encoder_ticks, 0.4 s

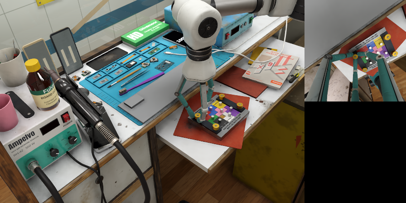R joints 121 24 -86 91 -84 97 42, 611 9 749, -1 0 -100, -90 -44 1, 15, tips 0 -14 200, 13 6 201, -11 7 201. Torso joints 78. Base. Camera 235 498 1339, 57 -49 -65, -70 -71 -8
3424,2320,1069,3087,1090,3147,2525,15,0,-14,200,13,6,201,-11,7,201,78,0,0,2048

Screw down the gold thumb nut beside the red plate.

3439,2322,1048,3089,1102,3129,2962,12,0,7,191,-16,-8,186,15,-9,187,78,0,0,2048
